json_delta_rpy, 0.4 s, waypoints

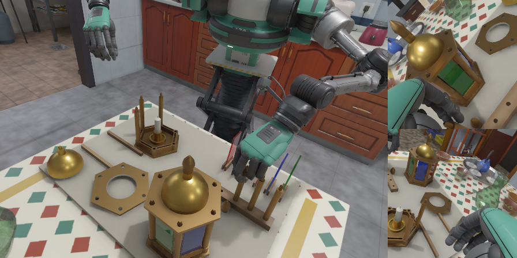R 453 -312 245, -2 27 -96, 89 44 10, 30, tips 15 24 124, 21 69 126, 4 69 125, -12 70 122, -28 72 109. L 617 184 131, 0 -1 -100, -85 52 -1, 12, tips 15 -31 124, 24 -57 126, 6 -60 126, -10 -40 66, -22 -39 60. Base. Camera 1015 194 515, -75 -28 -60, -41 91 10

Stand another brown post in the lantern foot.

{"right": {"position": {"x": -0.2, "y": -0.1, "z": 0.1}, "thumb": {"thumb_x": 0.1, "thumb_y": 0.6, "thumb_z": 0.2}, "index": {"index_x": 0.0, "index_y": 0.1, "index_z": 0.0}, "middle": {"middle_x": 0.0, "middle_y": -0.1, "middle_z": 0.0}, "ring": {"ring_x": 0.0, "ring_y": 0.4, "ring_z": 0.0}}, "left": {"position": {"x": 0.4, "y": 0.0, "z": -0.9}, "rotation": {"roll": 0.0, "pitch": -0.2, "yaw": 0.0}, "grip": 0.00, "thumb": {"thumb_x": -0.2, "thumb_y": -7.4, "thumb_z": -1.5}, "index": {"index_x": -0.6, "index_y": 7.5, "index_z": -1.4}, "middle": {"middle_x": -0.2, "middle_y": 5.1, "middle_z": -1.5}, "ring": {"ring_x": -0.1, "ring_y": 0.1, "ring_z": -0.6}, "little": {"little_x": 0.5, "little_y": 0.0, "little_z": -0.2}}, "base": {"forward": 0.1, "left": 0.0, "turn_left": 0.0}}
